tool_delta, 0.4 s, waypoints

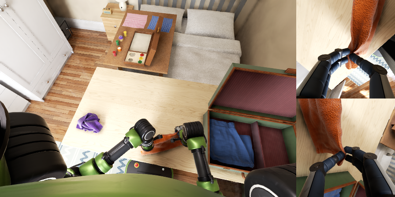R 181 844 222, -14 86 50, -24 -52 82, 0, tips 0 -11 144, 12 5 146, -12 4 146. L -17 846 177, -9 94 32, 26 33 -91, 0, tips 0 18 142, 12 2 145, -12 1 145. Base. Head 8 62. Camera 1032, 0 88 47, 100 0 0

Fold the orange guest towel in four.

R500522550506500500500t500526485i500479489m500478487 L500471544494500500500t500478490i500517488m500518489 B500500500
